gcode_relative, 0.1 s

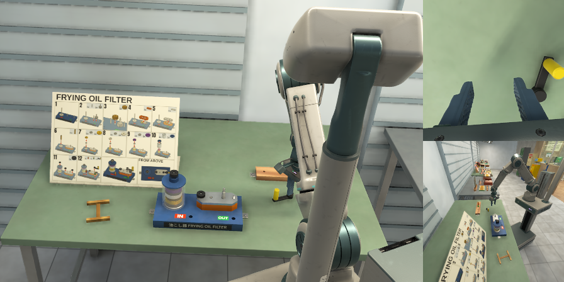R 470 -222 81, 0 -3 -100, 98 21 -1, 48. Base. Camera -513 563 1060, 76 -36 -54, -41 -91 4

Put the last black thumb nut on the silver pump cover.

G91 G1 X-10.8 Y-22.8 Z-7.4 A0.3 B0.0 C5.9 S47.9
